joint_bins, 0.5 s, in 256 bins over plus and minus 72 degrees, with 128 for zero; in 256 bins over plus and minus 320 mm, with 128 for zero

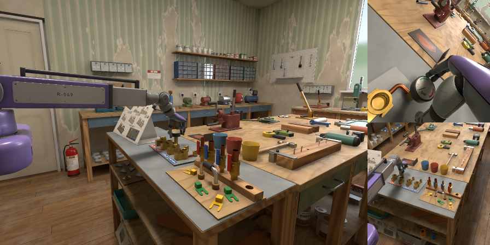R joints -2 86 134 0 -49 0, 774 43 75, 0 0 -100, 100 4 0, 70, tips 9 2 121, 24 87 123, 7 87 123, -8 31 78, -18 32 70. Torso joints 677. Base. Camera 167 -767 323, 62 77 -18, 78 -63 0

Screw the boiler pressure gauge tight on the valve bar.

138 129 146 182 100 25 177 130 131 128 128 128 128 128 128 128 128 128 128 128 128 128 128 128 128 128
